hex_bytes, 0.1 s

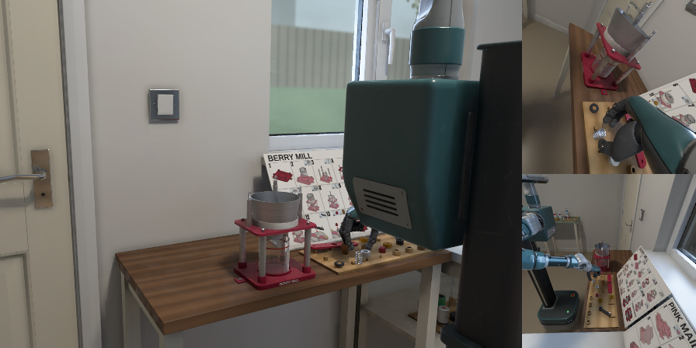R 266 384 1116, -1 100 0, -99 0 14, 29, tips 15 25 124, 24 69 126, 6 69 125, -10 40 66, -22 39 60. Base. Camera 445, 0 18 98, 100 -2 0

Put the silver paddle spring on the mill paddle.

7F9804855800800800B1D800800800800800800800800800800800800800800800800800800
